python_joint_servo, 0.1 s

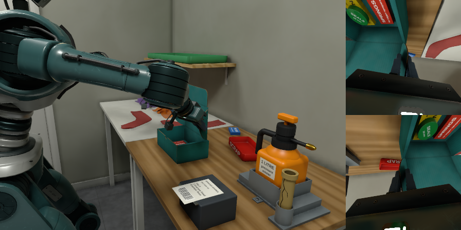R joints 78 35 -99 100 33 -52 70, 580 -83 145, 69 23 -69, -32 95 -1, 13. L joints 76 46 -97 103 36 -45 61, 581 156 143, 68 -23 -70, 32 95 0, 14. Torso joints 409. Base. Camera 129 -842 442, 38 88 -28, 92 -40 0
right.servo_j([1.357, 0.611, -1.729, 1.749, 0.569, -0.901, 1.214])
right.gripper.move(0.013)
left.servo_j([1.324, 0.810, -1.685, 1.789, 0.633, -0.794, 1.060])
left.gripper.move(0.014)
torso.move(0.409)
base.move(0.000, 0.000, 0.000)

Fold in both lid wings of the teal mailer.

right.servo_j([1.320, 0.526, -1.693, 1.747, 0.490, -1.095, 1.378])
left.servo_j([1.281, 0.731, -1.637, 1.807, 0.526, -0.998, 1.259])
left.gripper.move(0.013)
